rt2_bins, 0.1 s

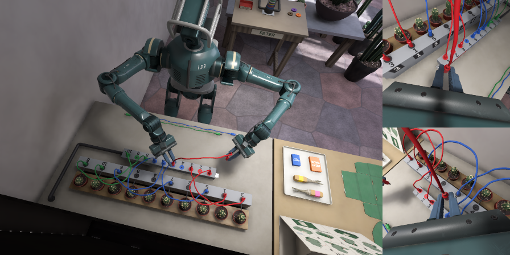R 593 13 1031, 46 51 -73, 76 -65 2, 13. L 490 283 976, 42 -53 -73, -79 -61 -2, 13. Base. Camera 897 107 1919, -49 -4 -87, -18 98 6

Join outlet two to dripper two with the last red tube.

0 134 143 122 130 127 118 254 130 113 119 127 127 139 255 128 128 128
